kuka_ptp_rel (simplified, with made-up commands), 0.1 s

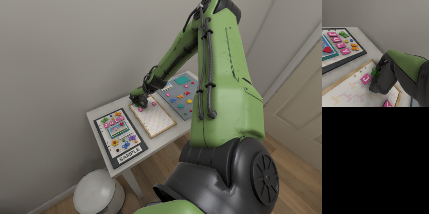R joints -50 125 106 -8 123, 495 -370 0, -2 6 -100, 99 10 -2, 12, tips 17 28 107, 18 66 108, 6 43 74, -10 40 66. Torso joints 591. Base. Head -51 48. Camera 99 -62 537, 42 -52 -75, -78 -63 0

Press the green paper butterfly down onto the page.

PTP_REL {A1 -0.11, A2 0.37, A3 -0.18, A4 0.11, A5 0.35}
